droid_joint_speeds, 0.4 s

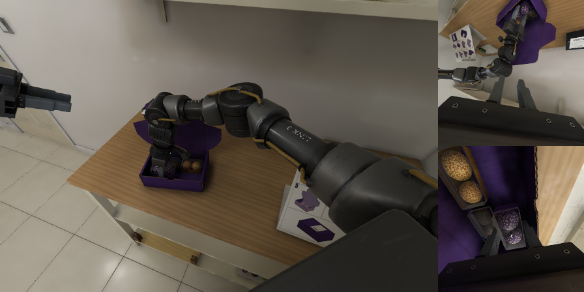R joints 82 1 -102 54 -64 2 85, 636 -24 67, 10 18 -98, -86 51 0, 45. L joints 97 40 -77 83 -56 37 67, 619 137 420, 8 -84 -53, 100 9 0, 28. Torso joints 835. Base. Head -24 46. Camera 124 -33 672, 64 -28 -72, -40 -91 0

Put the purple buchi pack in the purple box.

[-0.09, -0.06, -0.18, -0.14, 0.18, 0.08, -0.02, 0.62, 0.01, -0.01, 0.00, 0.00, 0.00, 0.00, 0.00, 0.75, -0.002, 0.000, 0.000, 0.000, 0.00, 0.00]
